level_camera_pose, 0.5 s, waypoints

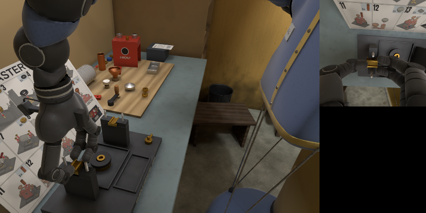R -174 379 337, 1 100 0, 27 0 96, 21, tips 0 -24 159, 15 20 160, -15 20 160. Camera 1293, 1 55 84, 100 -3 0
R457595334501600500527500596021t500500500i500500500m500500500

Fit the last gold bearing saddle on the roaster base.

R456597334501600500527500596007t500508496i500494497m500493497
